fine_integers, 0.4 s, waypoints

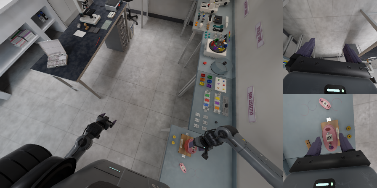R 241 -385 173, -34 0 -94, 0 100 0, 58. L 230 292 183, 44 5 -90, 19 97 15, 94. Base. Camera 213 18 983, 34 12 -93, 32 -95 0
24111,-38512,17258,-12,-27897,0,5849,22980,29177,18336,2978,26759,1402,9400,0,0,0

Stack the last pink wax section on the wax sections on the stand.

20460,-38951,23377,2925,-27791,520,5849,23026,29119,18335,3004,26791,1473,9400,-33,-13,-1
